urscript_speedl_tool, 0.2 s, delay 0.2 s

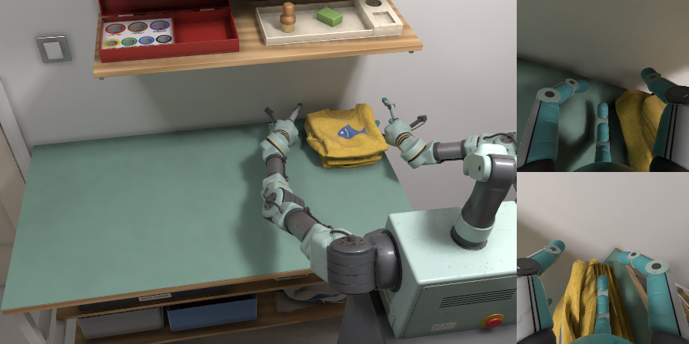R 439 1131 1411, -22 21 95, 9 98 -19, 67, tips 0 -68 146, 28 16 147, -21 12 147. L 121 1161 1426, 26 32 91, 43 -88 19, 67, tips 0 68 147, 28 -16 147, -21 -12 147. Base. Camera 1993, 1 70 71, 100 -1 0

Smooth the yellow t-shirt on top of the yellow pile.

speedl(in_tool([0.000, 0.000, 0.000, 0.00, 0.00, 0.00]), a=5) # right
rq_move(135) # right
set_thumb([0.000, 0.000, 0.000]) # right
set_index([0.000, 0.000, 0.000]) # right
set_middle([0.000, 0.000, 0.000]) # right
speedl(in_tool([-0.017, -0.003, 0.013, 0.02, -0.01, 0.04]), a=5) # left
rq_move(135) # left
set_thumb([0.000, 0.000, 0.000]) # left
set_index([0.000, 0.000, 0.000]) # left
set_middle([0.000, 0.000, 0.000]) # left
set_base([0.000, 0.000, 0.00])
